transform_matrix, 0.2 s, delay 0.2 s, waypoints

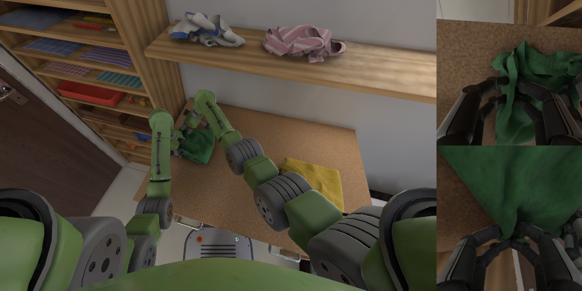R 631 174 834, 6 48 -87, -94 32 11, 3, tips 18 -10 144, 18 9 144, -18 8 144, -18 -6 144. L 507 195 828, 11 -3 -99, 96 -27 11, 1, tips 18 10 145, 18 -7 142, -18 -8 144, -18 9 144. Base. Head 0 57. Camera 104 1 1504, 54 0 -84, 0 -100 0
right matrix: -0.331 -0.942 0.064 0.631 -0.816 0.319 0.482 0.174 -0.474 0.107 -0.874 0.834; gripper: 0.003; thumb: 0.018 -0.010 0.144; index: 0.018 0.009 0.144; middle: -0.018 0.008 0.144; ring: -0.018 -0.006 0.144
left matrix: 0.274 0.956 0.107 0.507 0.962 -0.271 -0.034 0.195 -0.004 0.112 -0.994 0.828; gripper: 0.001; thumb: 0.018 0.010 0.145; index: 0.018 -0.007 0.142; middle: -0.018 -0.008 0.144; ring: -0.018 0.009 0.144
base: 0.000 0.000 0.000
head: -0.001 1.000

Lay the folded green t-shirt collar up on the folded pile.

right matrix: -0.328 -0.942 0.066 0.633 -0.815 0.318 0.484 0.169 -0.477 0.105 -0.873 0.867; gripper: 0.000; thumb: 0.018 0.011 0.133; index: 0.018 -0.021 0.126; middle: -0.018 -0.020 0.127; ring: -0.018 0.022 0.126
left matrix: 0.273 0.956 0.106 0.503 0.962 -0.271 -0.035 0.192 -0.004 0.112 -0.994 0.860; gripper: 0.000; thumb: 0.018 -0.010 0.134; index: 0.018 0.019 0.127; middle: -0.018 0.020 0.127; ring: -0.018 -0.019 0.128
